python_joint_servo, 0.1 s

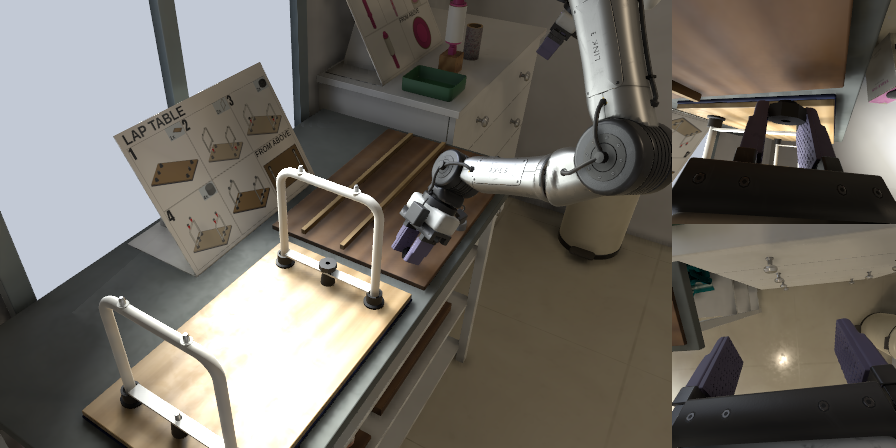R joints -56 41 14 137 -152 55 15, 201 -378 220, 42 6 -91, 14 -99 0, 94. L joints -40 29 -11 110 -22 -67 102, 158 413 60, 24 52 -82, -91 42 0, 31. Torso joints 544. Base. Camera -226 1188 760, 46 -65 -60, -81 -58 1
right.servo_j([-0.970, 0.709, 0.243, 2.387, -2.652, 0.967, 0.261])
right.gripper.move(0.094)
left.servo_j([-0.700, 0.515, -0.183, 1.917, -0.380, -1.166, 1.776])
left.gripper.move(0.031)
torso.move(0.544)
base.move(0.000, 0.000, 0.000)

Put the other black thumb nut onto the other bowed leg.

right.servo_j([-0.968, 0.708, 0.242, 2.389, -2.654, 0.971, 0.263])
left.servo_j([-0.718, 0.575, -0.150, 2.041, -0.300, -1.255, 1.730])
left.gripper.move(0.000)
